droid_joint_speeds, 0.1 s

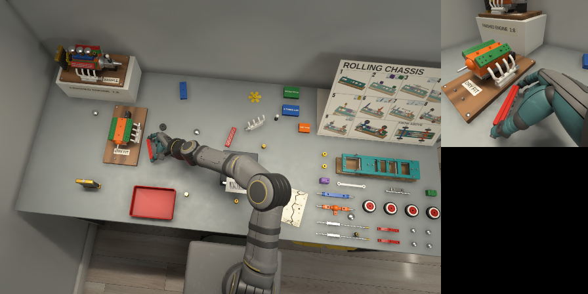R joints 10 63 50 96 39 0 -34, 472 372 31, -31 65 -69, 94 33 -11, 52, tips 12 -4 105, 13 82 105, 5 38 53. Torso joints 520. Base. Camera 139 89 1153, 31 3 -95, 11 -99 0

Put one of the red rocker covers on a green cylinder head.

[-1.13, -0.52, -1.49, -0.30, -0.28, 0.87, 1.14, 0.55, 0.000, 0.000, 0.000, 0.000, 0.000, 0.000, 0.000, 0.000, 0.000, 0.000, 0.000, 0.000, 0.00]
